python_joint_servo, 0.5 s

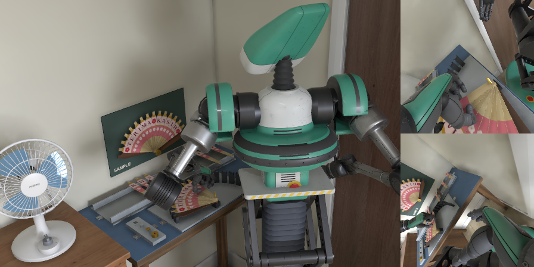R joints -55 24 5 134 80 -49 25, 180 -85 108, -17 96 -23, 85 2 -53, 96, tips 15 -12 123, 21 106 124, 4 106 125, -13 107 122, -28 104 102. L joints -40 35 15 127 65 -62 -54, 255 264 40, -1 1 -100, -56 83 1, 18, tips 17 -23 107, 17 -70 108, 7 -43 72, -10 -41 63, -21 -40 57. Torso joints 337. Base. Camera -1293 283 1015, 91 -1 -42, -4 -100 -6
right.servo_j([-0.964, 0.412, 0.084, 2.337, 1.393, -0.854, 0.445])
right.gripper.move(0.096)
right.move_thumb(0.015, -0.012, 0.123)
right.move_index(0.021, 0.106, 0.124)
right.move_middle(0.004, 0.106, 0.125)
right.move_ring(-0.013, 0.107, 0.122)
right.move_little(-0.028, 0.104, 0.102)
left.servo_j([-0.694, 0.617, 0.268, 2.212, 1.136, -1.087, -0.938])
left.gripper.move(0.018)
left.move_thumb(0.017, -0.023, 0.107)
left.move_index(0.017, -0.070, 0.108)
left.move_middle(0.007, -0.043, 0.072)
left.move_ring(-0.010, -0.041, 0.063)
left.move_little(-0.021, -0.040, 0.057)
torso.move(0.337)
base.move(0.000, 0.000, 0.000)

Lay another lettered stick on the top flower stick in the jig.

left.servo_j([-0.701, 0.622, 0.286, 2.235, 1.143, -1.101, -0.922])
left.gripper.move(0.019)
left.move_middle(0.007, -0.043, 0.075)
left.move_ring(-0.010, -0.040, 0.066)
left.move_little(-0.021, -0.039, 0.060)
